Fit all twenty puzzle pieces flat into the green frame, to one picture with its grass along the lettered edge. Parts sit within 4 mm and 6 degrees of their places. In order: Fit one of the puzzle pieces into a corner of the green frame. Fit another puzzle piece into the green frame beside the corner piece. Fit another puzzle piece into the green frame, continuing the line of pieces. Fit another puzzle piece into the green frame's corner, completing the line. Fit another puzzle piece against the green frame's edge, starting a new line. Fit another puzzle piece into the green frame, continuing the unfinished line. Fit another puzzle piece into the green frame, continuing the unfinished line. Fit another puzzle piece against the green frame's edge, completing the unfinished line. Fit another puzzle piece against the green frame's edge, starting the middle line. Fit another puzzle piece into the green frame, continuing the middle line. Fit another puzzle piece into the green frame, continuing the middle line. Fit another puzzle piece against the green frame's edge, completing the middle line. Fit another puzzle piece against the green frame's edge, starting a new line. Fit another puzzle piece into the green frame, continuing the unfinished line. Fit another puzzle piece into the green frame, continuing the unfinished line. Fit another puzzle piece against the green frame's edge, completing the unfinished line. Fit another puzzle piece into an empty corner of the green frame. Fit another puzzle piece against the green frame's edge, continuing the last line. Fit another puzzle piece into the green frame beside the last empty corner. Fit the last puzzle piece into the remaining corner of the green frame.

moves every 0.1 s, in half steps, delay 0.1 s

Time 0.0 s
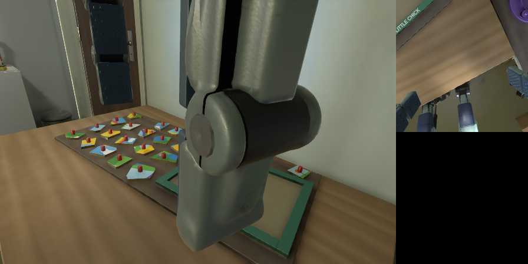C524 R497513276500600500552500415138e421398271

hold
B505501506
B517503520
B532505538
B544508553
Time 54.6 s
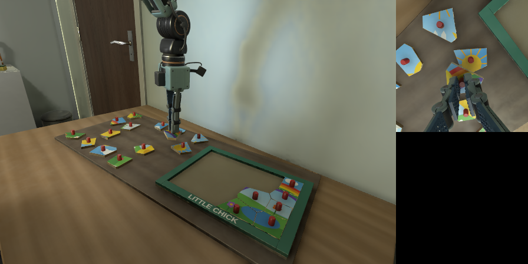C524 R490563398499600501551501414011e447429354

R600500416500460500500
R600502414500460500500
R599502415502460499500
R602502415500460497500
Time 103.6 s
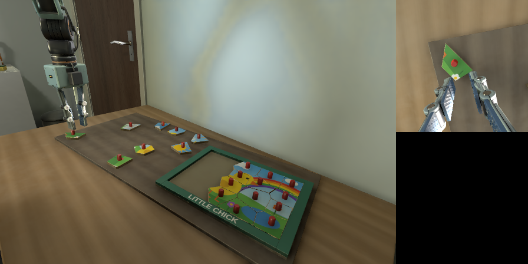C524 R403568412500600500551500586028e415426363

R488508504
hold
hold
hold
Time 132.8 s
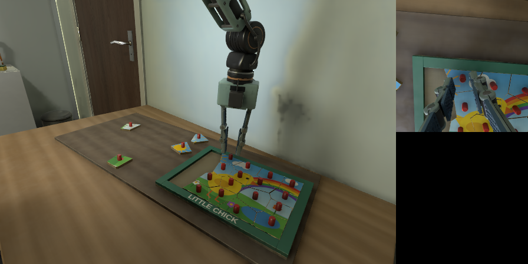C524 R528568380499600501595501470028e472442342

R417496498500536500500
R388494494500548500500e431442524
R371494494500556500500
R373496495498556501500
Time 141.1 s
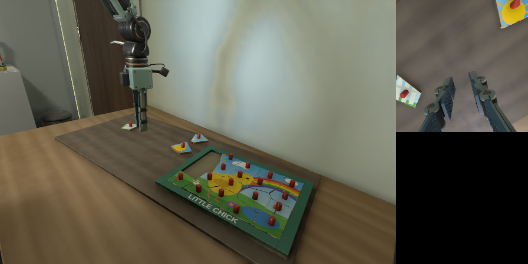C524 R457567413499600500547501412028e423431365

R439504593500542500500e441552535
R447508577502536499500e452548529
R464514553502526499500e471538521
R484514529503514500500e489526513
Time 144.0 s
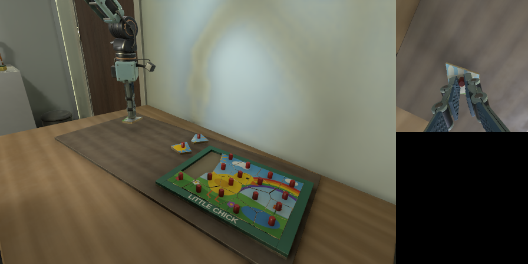C524 R449564428500600501522501403011e416436369

R586496400500460500500
R587498398500460500500
R588498400497460500500
R587500401497460500500
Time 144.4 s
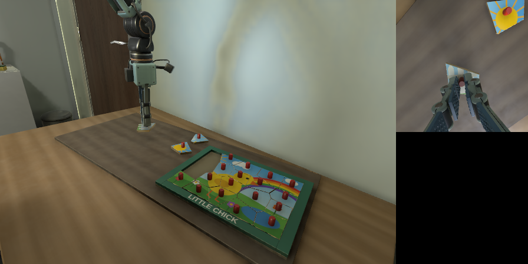C524 R465563409500600501547501412011e428428362

R586500400499460498500
R586502400500460500500
R586504400500460500500e570490450
R587504401500460500500
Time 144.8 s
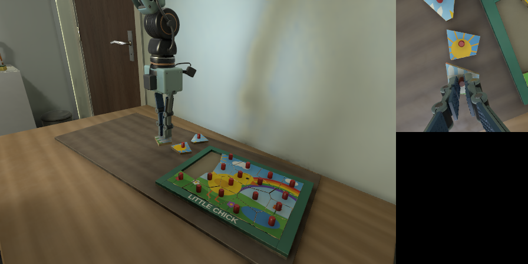C524 R484563388500600501571501429011e443424352

R581504407499462498500
R569508421499468498500
R546512447498478501500
R525518473499488498500
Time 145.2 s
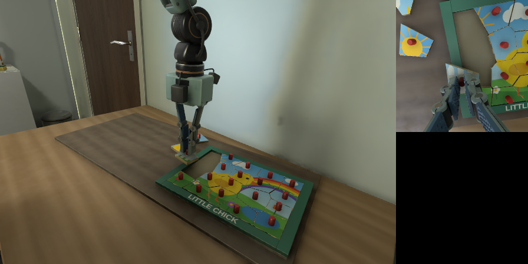C524 R501565368499600501587501452011e457423340

R509524489499496498500
R500522497
R500512500
hold
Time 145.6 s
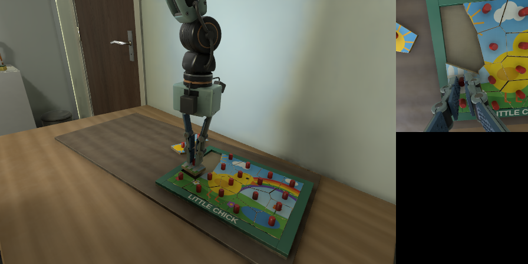C524 R505569365499600500590501456011e462427339

R500500500
hold
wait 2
R500502500
R500504500500498500500
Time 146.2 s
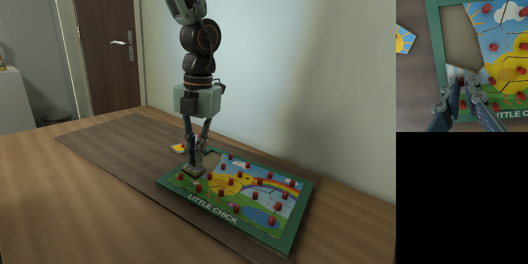C524 R505570365500600500590501456011e462427340

R498508501
R500512500
R500514500
R500512500
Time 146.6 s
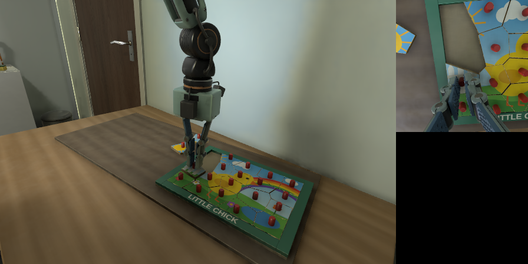C524 R505572365499600500590501457011e463428340

hold
hold
R500502500500500500517
hold
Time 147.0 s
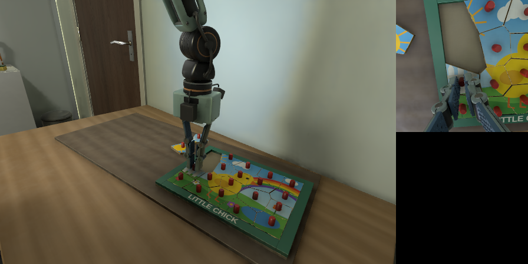C524 R504573365499600500590501457012e463429340

hold
hold
R500496500
R500480500
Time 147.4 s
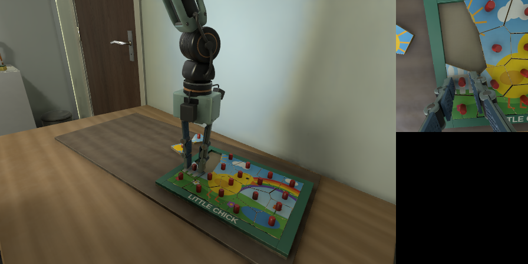C524 R504573365500600500590501457028e463429340

R501464504500502500500
R502470523500512500500
R502486548500528500500
R506494584500548500500
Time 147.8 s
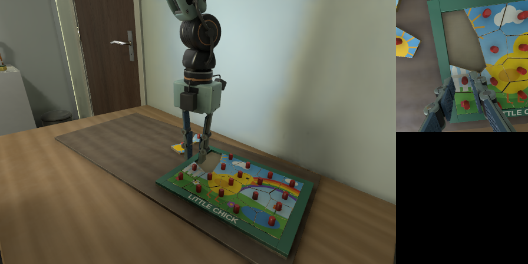C524 R505567370500600501586501448028e460427342

R506494616500564500500
R507496630500572500500
R507500627500574500500
R508504625502572499500
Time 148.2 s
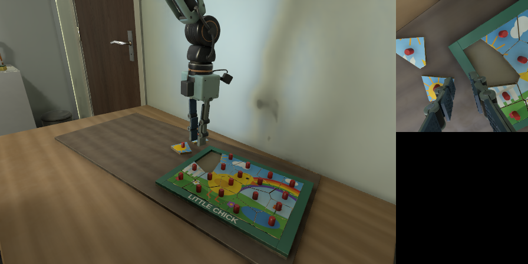C524 R506566396499600500549500413028e453438358

R508508615502566499500
R506516587502550499500
R503520552502530499500
R502514523503514500500
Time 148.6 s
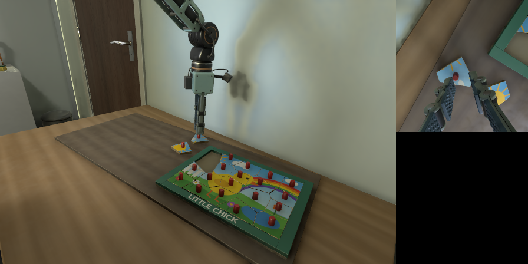C524 R507569415500600499513500401028e450453367

R500504507503504500500
hold
hold
R502510499
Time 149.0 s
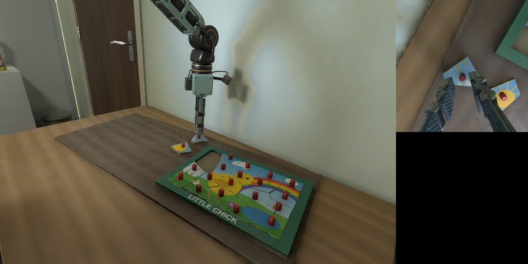C524 R507570416499600501511501401028e451454367

R503520500
R503522500499500498500
R500516500
R500508500
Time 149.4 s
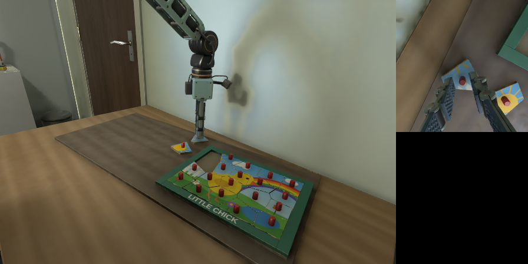C524 R508574416500600500511500401028e451456367

R500504500500500500472
hold
hold
hold
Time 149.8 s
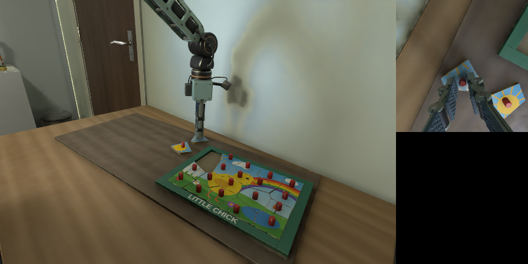C524 R507574416500600500511500401013e451457367

hold
hold
R500496500
R500478500
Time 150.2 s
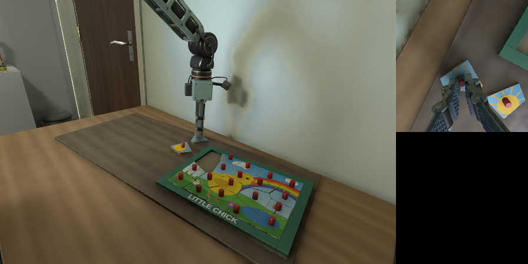C524 R508574416500600500511500401011e451457367

R500458497
R502452479500490500500
R504458458500478500500
R509472427501464502500
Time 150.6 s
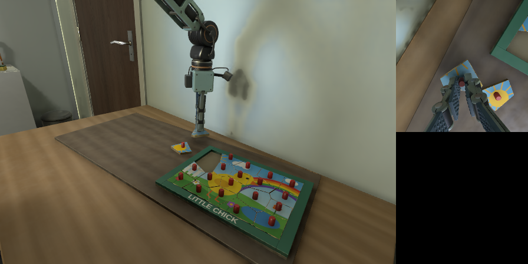C524 R508565411500600501519501402011e450447364

R512486400498452501500e516438457
R513496387498446501500e521444450
R513500390498446501500
R512504393498446501500
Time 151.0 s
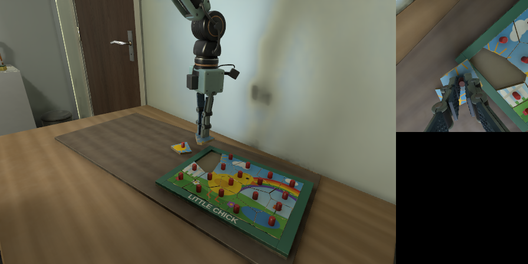C524 R511564388500600501555501416011e455435353

R512506403498450501500
R508512425500462500500
R505516452500476500500
R502522479
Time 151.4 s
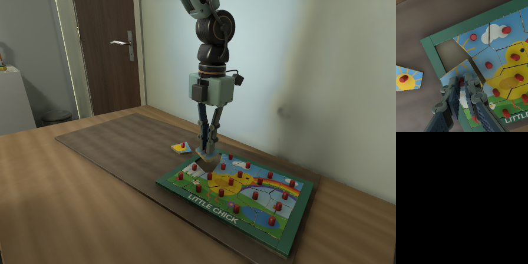C524 R513565373500600502575501434011e460430345

R501526494
R500518500
hold
R500500500
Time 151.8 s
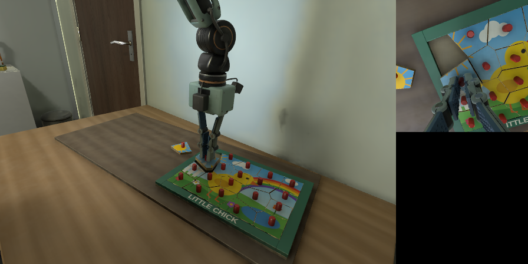C524 R513570371500600501577501436011e463432344

R500500500500498500500
hold
hold
R500502500
R500504500
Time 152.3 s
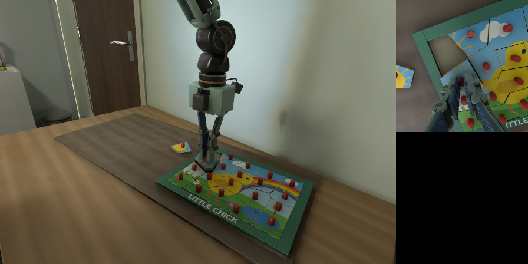C524 R513570371499600501577501437011e463432344

R500508500
R500512500
R499514498
R496512498
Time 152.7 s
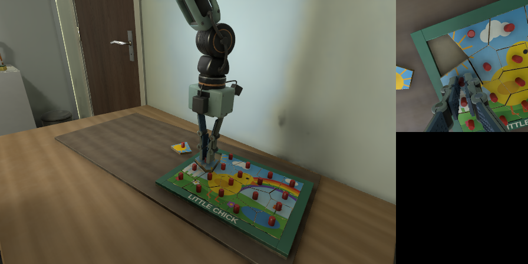C524 R513571371499600501577501437011e463433345

hold
hold
hold
hold
R500502500498500501517
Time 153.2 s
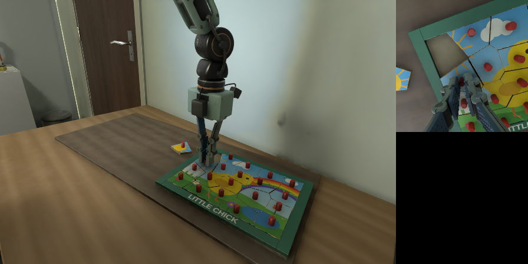C524 R512573371500600501577501437011e464434345

hold
R500500500
hold
hold
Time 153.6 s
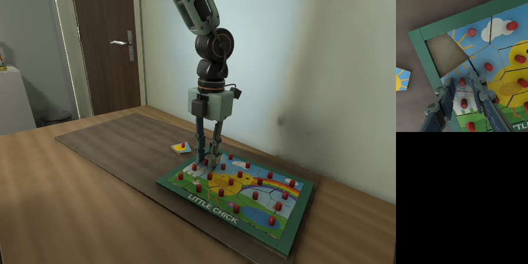C524 R512573371499600500577501437028e464434345

hold
R500490500
R500470500502500499500
R494464509502508499500
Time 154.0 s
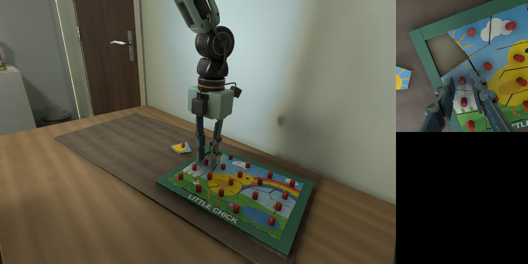C524 R512571371499600500577501437028e463434345

R486476525502520499500
R469492549500538500500
R453494575498560501500
R442496588498572501500
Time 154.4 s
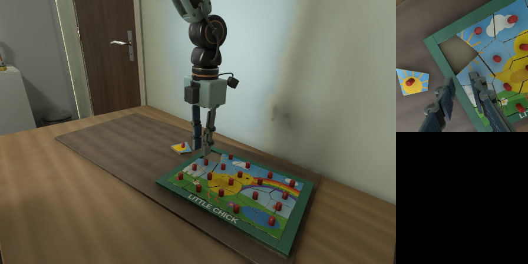C524 R508567379500600501562501421028e458430347

R443504589500572500500
R452512574500560500500
R469518549500542500500
R481518528501524502500
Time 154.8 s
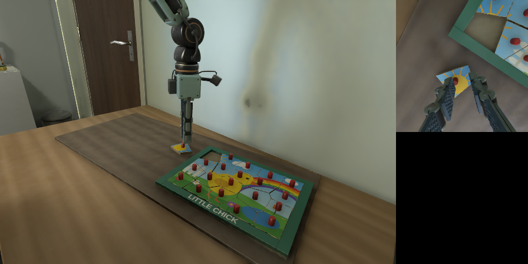C524 R496569397500600500515500401028e444436362

R494510509
R500502503502502499500
hold
hold
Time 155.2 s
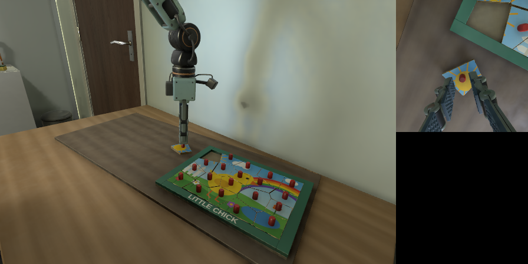C524 R495570398500600500511500401028e443437363

R500510500
R500522500
R500522500
R500516500
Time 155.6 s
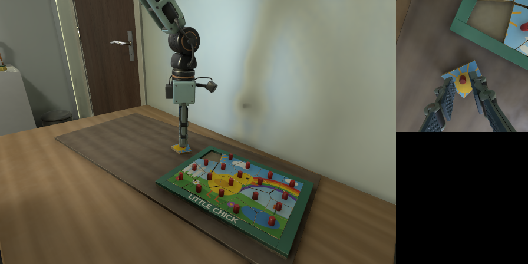C524 R495573398500600500511500401028e444439363

R500508500
R500504500500500500472
hold
hold
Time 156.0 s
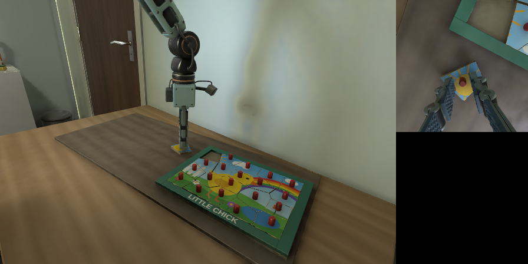C524 R495575398500600501511500401026e445440364

hold
hold
hold
R500496500
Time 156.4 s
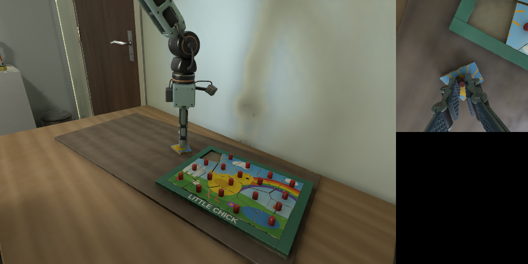C524 R495575398500600501511500401011e445440364

R500476500
R502456499500498500500
R505452497500486500500e487472489
R510462493498472501500e498478487
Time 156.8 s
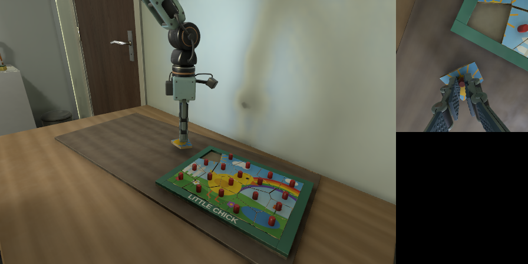C524 R495568398500600501513501401011e443437362

R516478488498450501500
R523490484500432500500
R526496481500426500500
R526496481500424500500
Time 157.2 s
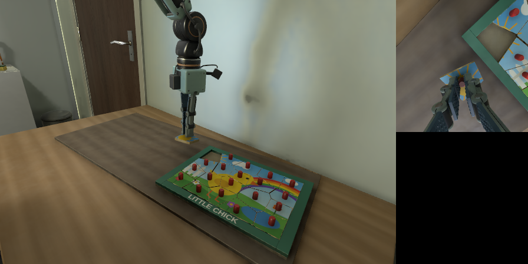C524 R500564395500600500557500418011e448433357

R529496482500422500500
R527496483500424500500
R526498481500424500500
R526500481500424500500
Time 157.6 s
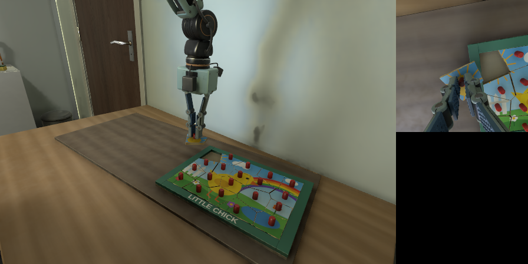C524 R506563391500600500593501463011e456432350

R526502481500424500500
R526504481500424500500
R526504481502422499500
R526504481502424499500
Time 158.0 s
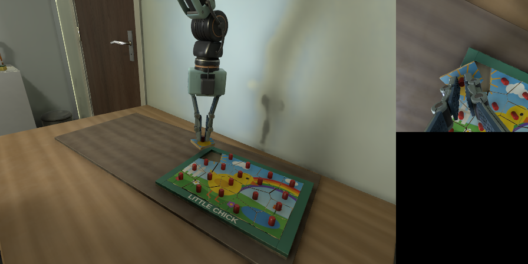C524 R511564387499600501598500521011e464433344

R524504483499426498500
R523506484499432498500e523510481
R516510488500450500500e518510487
R511512492500468500500
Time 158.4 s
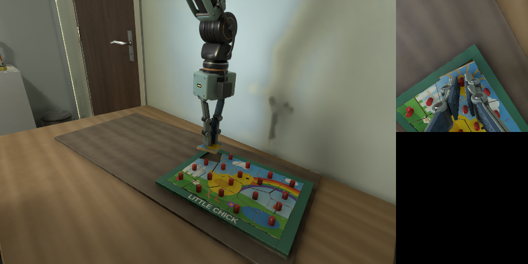C524 R516565384500600500579500561011e469434339

R505520497500484500500
R502526499
R500518500
R500506500
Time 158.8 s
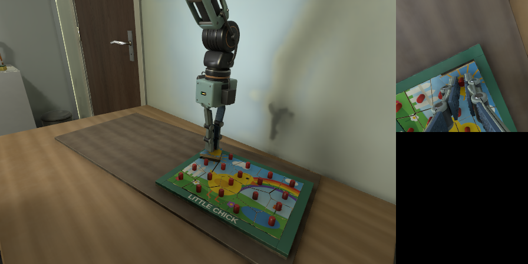C524 R517569383499600500572500569011e471437339

hold
hold
R500502500
R500504500500502500500
R500508500
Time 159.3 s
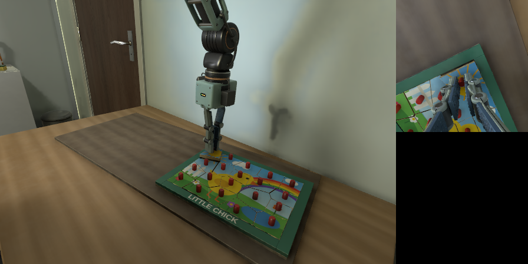C524 R517570383500600500572500569011e472438339

R498512501
R500514500
R500512500
R500506500
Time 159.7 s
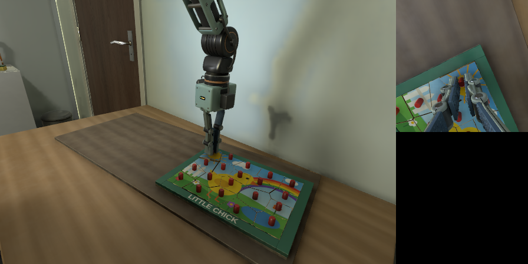C524 R517572383500600500573500569011e472440340

R500502500
hold
hold
R500500500500500500517
hold
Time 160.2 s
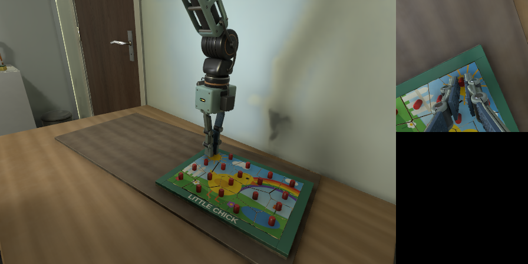C524 R517573383500600500573500569011e472440340

hold
hold
hold
hold
R500488500
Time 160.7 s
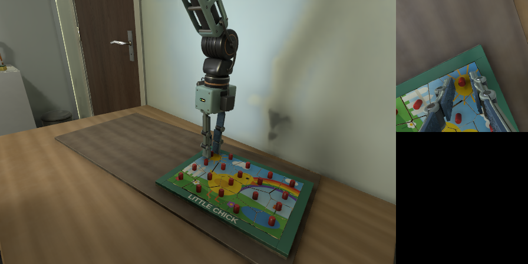C524 R517573383500600500573500569028e472440340

R500466500
R500440490500508500540
R501418470500522500540
R504404440500542500540
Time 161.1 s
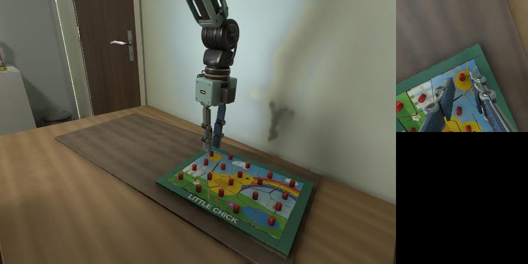C524 R517563382500600501576500565032e469431336

R508392411498564501540
R507388392500580503540
R508392384500584503540
R507406389500580503540
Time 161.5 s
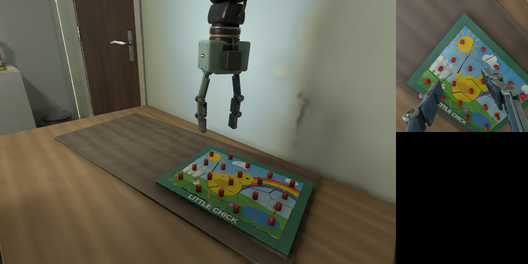C524 R518543365500600501596499528078e461417327

R508416394498580501540
R507432409498568501532
R504454436498546501500
R503478466498526501500
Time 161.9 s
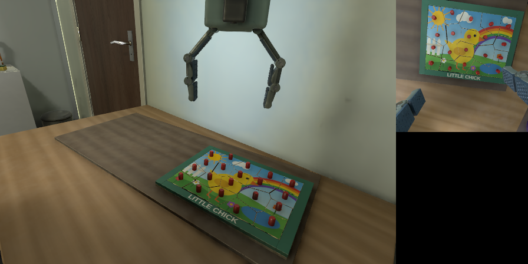C524 R520523341501600501595500469138e450404315

R501492487
R500500497
hold
hold
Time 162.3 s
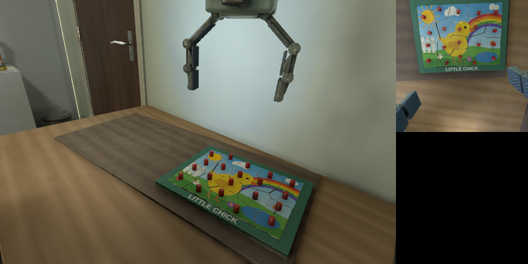C524 R520522338501600501592500462138e449404314

hold
hold
hold
hold
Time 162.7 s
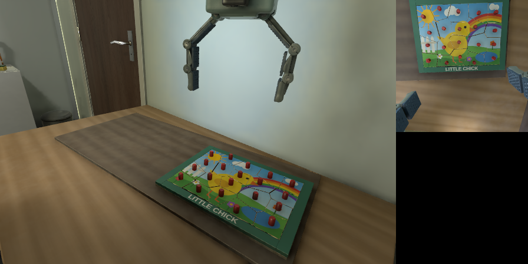C524 R520522338500600500592500462138e449404314

hold
hold
hold
hold
